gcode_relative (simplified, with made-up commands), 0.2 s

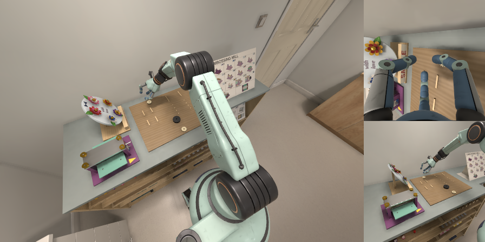R 711 103 104, 34 58 -74, -37 -63 -68, 39, tips 0 -28 146, 24 14 147, -24 14 147. Base. Camera 33 176 691, 50 -27 -82, -47 -88 0

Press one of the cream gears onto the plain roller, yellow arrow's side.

G91 G1 X7.9 Y-6.2 Z-19.1 A1.2 B-0.7 C0.1 S39.4
